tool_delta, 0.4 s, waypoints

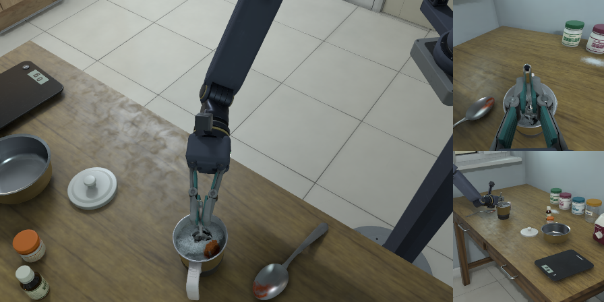R -41 587 350, -10 23 -97, -99 0 10, 6. Camera 718, 0 77 63, 100 0 0

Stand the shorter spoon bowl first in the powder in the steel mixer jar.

R500500500500500500520
